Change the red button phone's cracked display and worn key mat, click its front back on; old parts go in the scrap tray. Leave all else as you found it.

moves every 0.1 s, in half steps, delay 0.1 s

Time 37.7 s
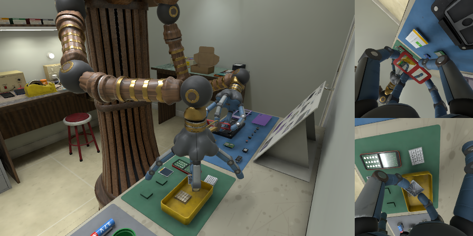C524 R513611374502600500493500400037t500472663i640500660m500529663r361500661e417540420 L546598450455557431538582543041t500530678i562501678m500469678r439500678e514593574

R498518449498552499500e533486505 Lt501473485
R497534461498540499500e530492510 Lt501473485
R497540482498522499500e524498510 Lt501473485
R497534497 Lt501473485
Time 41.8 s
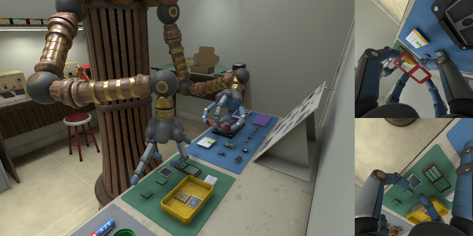C524 R490612400500600500580500441041t500470663i644500659m500530663r354500658e388550420 L546598450455557431538582543041t500530678i562500678m500469678r439500678e515593574

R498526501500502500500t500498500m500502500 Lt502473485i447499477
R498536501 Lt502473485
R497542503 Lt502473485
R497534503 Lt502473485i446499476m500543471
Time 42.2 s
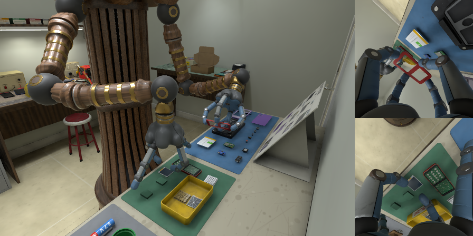C524 R490618399500600500580500440046t500467663i644500659m500532663r354500658e389553422 L546598450455557431538582543041t500530678i562500678m500469678r439500678e515593574

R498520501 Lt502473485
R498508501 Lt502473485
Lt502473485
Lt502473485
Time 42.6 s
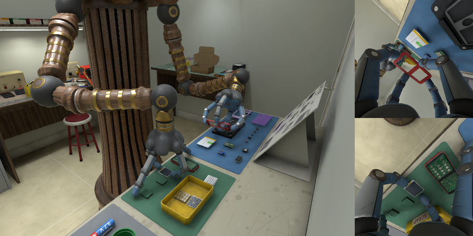C524 R490623400500600500580500440046t500467663i644500659m500533663r354500658e389554423 L546598450455557431538582543041t500530678i562500678m500469678r439500678e515593574

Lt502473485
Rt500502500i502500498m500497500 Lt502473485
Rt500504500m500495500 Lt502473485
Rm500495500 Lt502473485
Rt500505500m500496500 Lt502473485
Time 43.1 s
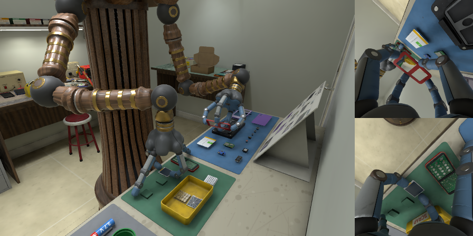C524 R490623400500600500580500440039t500470663i643500660m500529663r354500658e388554423 L546598450455557431538582543041t500530678i562500678m500469678r439500678e515593574

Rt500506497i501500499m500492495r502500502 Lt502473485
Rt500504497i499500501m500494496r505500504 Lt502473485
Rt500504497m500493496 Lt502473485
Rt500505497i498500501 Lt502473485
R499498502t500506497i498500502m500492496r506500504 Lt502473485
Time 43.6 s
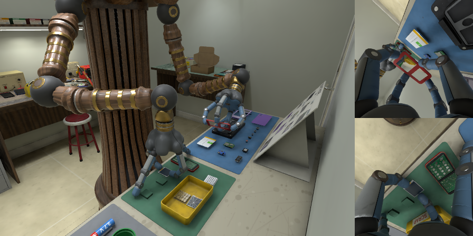C524 R490623400500600500580500440037t500471663i642500661m500528663r359500662e388554423 L546598450455557431538582543041t500530678i562500678m500469678r439500678e515593574

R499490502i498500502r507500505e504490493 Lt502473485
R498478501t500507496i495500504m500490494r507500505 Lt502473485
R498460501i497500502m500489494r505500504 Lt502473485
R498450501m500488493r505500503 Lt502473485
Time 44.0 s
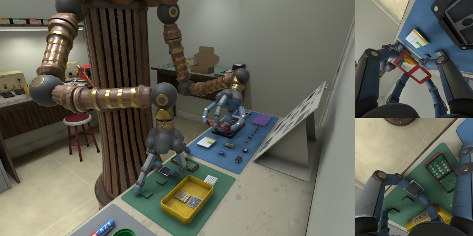C524 R490620400500600500580500440037t500472663i639500664m500528663r365500666e388553422 L546598450455557431538582543041t500530678i562500678m500469678r439500678e515593574

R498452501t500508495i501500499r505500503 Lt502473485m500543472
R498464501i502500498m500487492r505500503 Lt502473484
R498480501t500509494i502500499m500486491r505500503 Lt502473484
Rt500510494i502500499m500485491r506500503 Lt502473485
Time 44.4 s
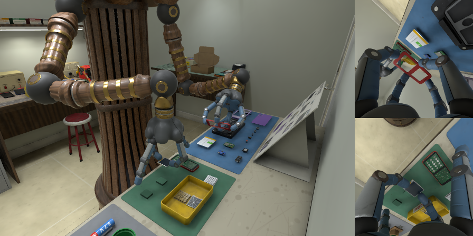C524 R490611400500600500580500440037t500472663i632500669m500528663r371500670e388550420 L546598450455557431538582543041t500530678i562500678m500469678r439500678e515593574

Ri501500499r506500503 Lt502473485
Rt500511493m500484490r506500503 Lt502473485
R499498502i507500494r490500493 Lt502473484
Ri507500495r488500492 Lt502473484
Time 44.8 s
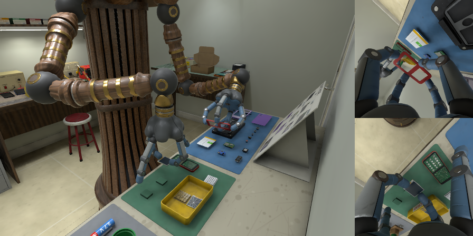C524 R490610400500600500580500440037t500472663i629500671m500528663r378500674e388550420 L546598450455557431538582543041t500530678i562500678m500469678r439500678e515593574

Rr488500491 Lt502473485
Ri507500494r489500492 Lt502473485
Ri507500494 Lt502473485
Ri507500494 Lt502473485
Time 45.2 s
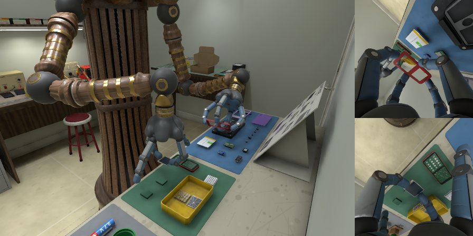C524 R490610400500600500580500440037t500472663i635500667m500528663r363500663e388550420 L546598450455557431538582543041t500530678i562500678m500469678r439500678e515593574

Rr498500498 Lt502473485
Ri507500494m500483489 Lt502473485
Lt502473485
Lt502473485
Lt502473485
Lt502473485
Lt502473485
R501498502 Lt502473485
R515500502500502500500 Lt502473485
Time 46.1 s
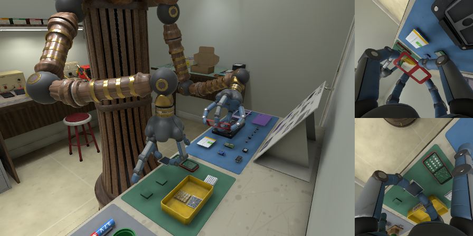C524 R490610400500600500580500440037t500472663i636500666m500528663r360500660e389550420 L546598450455557431538582543041t500530678i562500678m500469678r439500678e515593574

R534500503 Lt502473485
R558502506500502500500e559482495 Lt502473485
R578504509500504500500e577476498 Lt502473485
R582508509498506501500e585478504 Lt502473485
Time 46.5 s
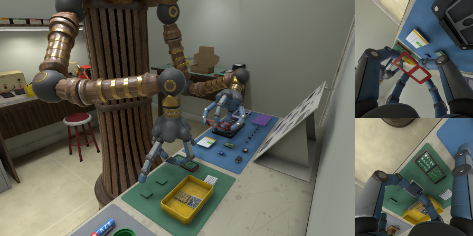C524 R500611400499600501579501438037t500472663i636500666m500528663r360500660e401547419 L546598450455557431538582543041t500530678i562500678m500469678r439500678e515593574

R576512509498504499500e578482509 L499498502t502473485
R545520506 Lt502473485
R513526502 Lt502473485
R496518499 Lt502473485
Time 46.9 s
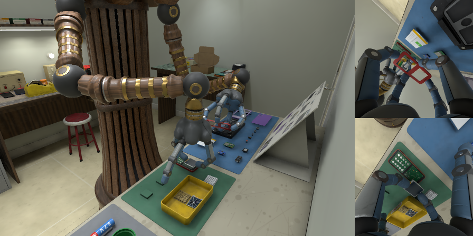C524 R514615401499600500577501437037t500472663i636500666m500528663r360500660e412545421 L546598450455557431538582543041t500530678i562500678m500469678r439500678e515593574

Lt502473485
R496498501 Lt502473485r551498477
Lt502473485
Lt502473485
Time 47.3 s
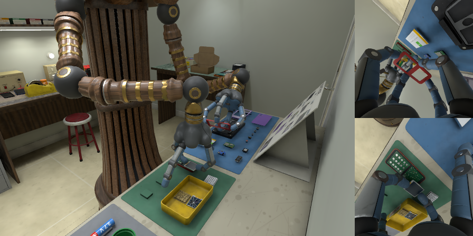C524 R513617401500600500577500437037t500472663i636500666m500528663r360500660e411545421 L546598450455557431538582543041t500530678i562500678m500469678r439500678e515593574

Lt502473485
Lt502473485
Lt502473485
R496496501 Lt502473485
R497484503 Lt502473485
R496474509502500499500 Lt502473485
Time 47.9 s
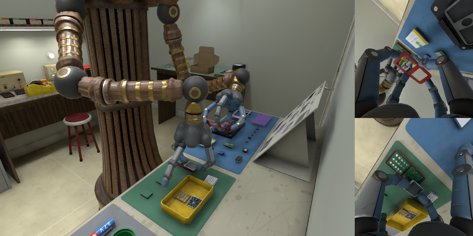C524 R513616401500600500577500437037t500472663i636500666m500528663r360500660e411546421 L546598450455557431538582543041t500530678i562500678m500469678r439500678e515593574

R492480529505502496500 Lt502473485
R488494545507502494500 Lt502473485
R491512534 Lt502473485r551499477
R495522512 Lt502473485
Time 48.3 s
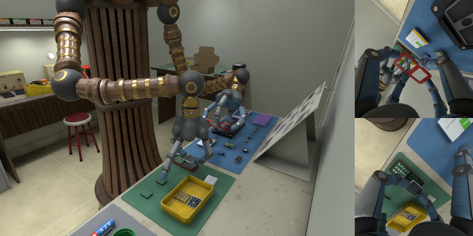C524 R512613408503600503577500436037t500472663i636500666m500528663r360500660e408548422 L546598450455557431538582543041t500530678i562500678m500469678r439500678e515593574

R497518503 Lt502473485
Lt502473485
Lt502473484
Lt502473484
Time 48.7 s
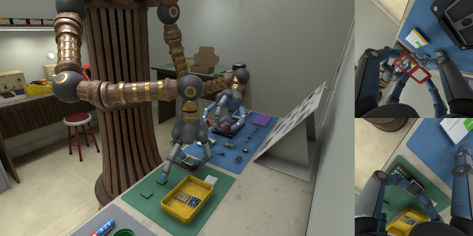C524 R512617409503600503577500436037t500472663i636500666m500528663r360500660e407550423 L546598450455557431538582543041t500529678i562500678m500469678r439500678e515593574

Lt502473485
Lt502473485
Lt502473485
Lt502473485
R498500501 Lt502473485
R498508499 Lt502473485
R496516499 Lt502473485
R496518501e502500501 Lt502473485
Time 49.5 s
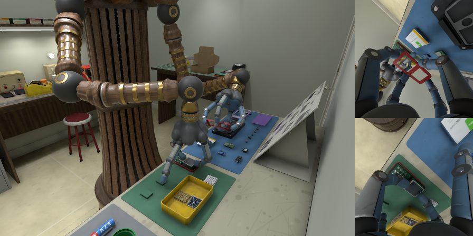C524 R512619408502600503577500436037t500472663i636500666m500528663r360500660e407551424 L546598450455557431538582543041t500530678i562500678m500469678r439500678e515593574

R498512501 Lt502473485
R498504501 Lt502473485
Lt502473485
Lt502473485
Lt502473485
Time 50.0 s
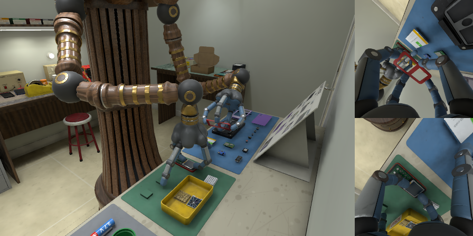C524 R512620408503600503577500436037t500472663i636500666m500528663r360500660e407550424 L546598450455557431538582543041t500530678i562500678m500469678r439500678e515593574

Lt502473485
Lt502473485
Lt502473485
Lt502473485
Lt502473485r551500478
Lt502473485
Lt502473485
Lt502473485
Rt500509495m500486492 Lt502473485
Rt500503498i502500498m500494497 Lt502473485
Rt500499500i501500500m500501500 Lt502473485r551499478
R496500501 Lt502473485
Rt500498500m500503500 Lt502473485
Rt500497500i501500500m500503500 Lt502473485
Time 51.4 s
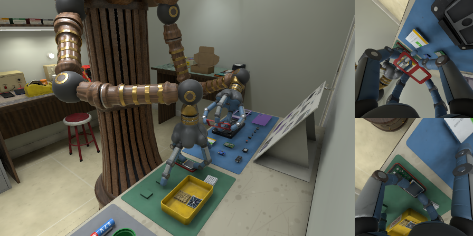C524 R512620408503600503577500436038t500472663i636500666m500529663r360500660e407550424 L546598450455557431538582543041t500530678i562500678m500469678r439500678e515593574

Rt500496501m500504501 Lt502473485
Lt502473485
Rt500497501m500503501 Lt502473485
Lt502473485
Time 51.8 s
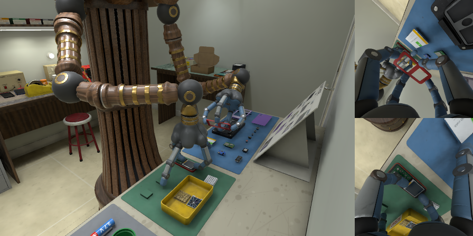C524 R512620408503600503577500436044t500468663i635500667m500532663r360500660e407550424 L546598450455557431538582543041t500530678i562500678m500469678r439500678e515593574

R498498501 Lt502473485
R498482501m500502501 Lt502473485m500543473
R501462498t500499500i509500493m500499500r495500498 Lt502473485
R522456475498494501500t500505497m500491495r496500498 Lt502473485r551498478
R546466449497488503500t500501499i510500491m500498499r496500498 Lt502473485
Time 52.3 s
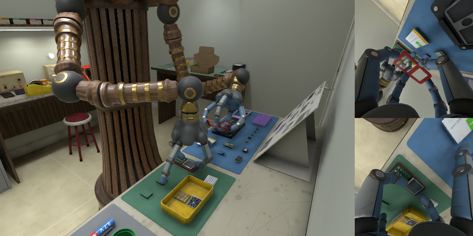C524 R513615407503600503577500436047t500467663i638500665m500533663r356500659e409547422 L546598450455557431538582543041t500529678i562500678m500469678r439500678e515593574

R563480436495484504500t500502499i506500495m500496498r500500501e585436490 Lt502473485
R566492433495484504500t500505497i501500499m500492496r505500505e590436501 L498500501501500502500t502474485m500543472
R551496446494486502500t500498501i504500496m500501501r500500499e577450507 Lt502474485
R532496461494490500500t500499501i504500496m500504502r499500499 Lt502474485
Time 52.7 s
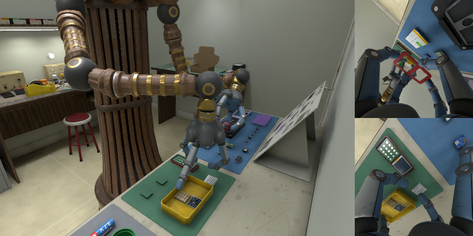C524 R524612394499600501583501445038t500470661i642500661m500527660r355500659e424537421 L546598450455557431538582543041t500529678i562500678m500469678r439500678e515593574

R513496480i505500496r496500496 Lt502474485r551499478
R501498496i503500497m500504502r495500496 Lt502474485
Ri505500496 Lt502474485
R498500501500500500500i502500498 Lt502474485
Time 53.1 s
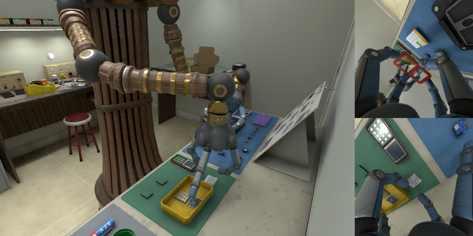C524 R529612389499600498586500448042t500469662i644500660m500531663r356500659e430532422 L546598450455557431537582543041t500529678i562500678m500469678r439500678e515593574

Rr499500499 Lt502474485
R499498502 Lt502474485
Lt502474485
Lt502474485
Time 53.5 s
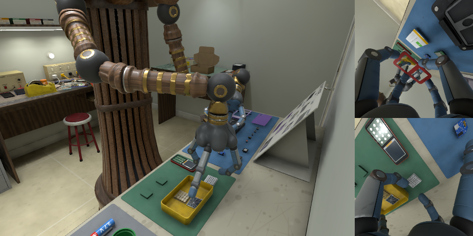C524 R529612389499600499586501448043t500469662i646500658m500531663r354500658e431532422 L546598450455557431537582543041t500529678i562500678m500469678r439500678e515593574

Lt502474485
Lt502474485
R496504501t500501500m500498499 Lt502474485
R496516499t500507496i496500503m500490494r503500503 Lt502474485
R496530499t500501500i501500500m500498499r501500500 Lt502474485
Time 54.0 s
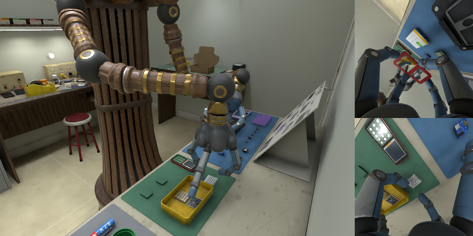C524 R529613389499600499586500448041t500469662i646500658m500530662r354500658e431532422 L546598450455557431537582543041t500529678i562500678m500469678r439500678e515593574

R494538500t500507496i497500503m500489494r503500502 Lt502474485
R494536502t500499502i503500498m500503503r498500498 Lt502474485
R496526499t500503499i499500501m500497499r500500501 Lt502474485
R498514501t500497503i502500498m500506504r498500498 Lt502474485
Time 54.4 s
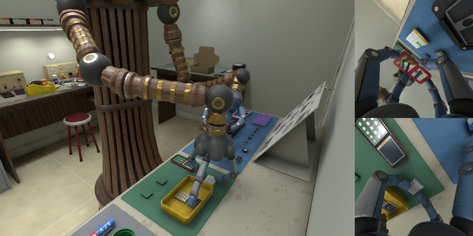C524 R529621389499600499586501448030t500474660i645500659m500524660r355500658e432535424 L546598450455557431537582543041t500529678i562500678m500469678r439500678e515593574

Lt502474485
Ri504500496r498500498 Lt502474485
R496498501r497500497 Lt502474485
Rr497500497 Lt502474485
Rt500505500i503500497m500496500r496500497 Lt502474485
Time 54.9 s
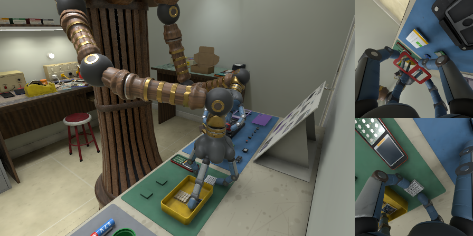C524 R529622389499600499586500448037t500472663i643500660m500528662r358500661e432536425 L546598450455557431537582543041t500529678i562500678m500469678r439500678e515593574

Ri503500497 Lt502474485
Rt500505500m500496500 Lt502474485
Rt500499500m500499500 Lt502474485
Rt500504497i502500498m500493496r502500501 Lt502474485
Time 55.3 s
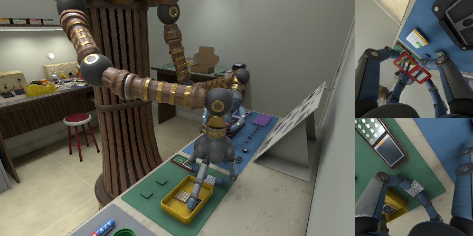C524 R529622389499600499586500448028t500477663i642500661m500524663r354500658e432536425 L546598450455557431537582543041t500529678i562500678m500469678r439500678e515593574

Rt500511492i499500501m500483488r507500506 Lt502474485
Rt500518487i496500504m500474480r508500506 Lt502474485
Rt500520485i493500505m500472477r508500506 Lt502474485
Rt500519486i492500506m500472478r508500506 Lt502474485
Rt500518486i492500506m500473480r508500506 Lt502474485
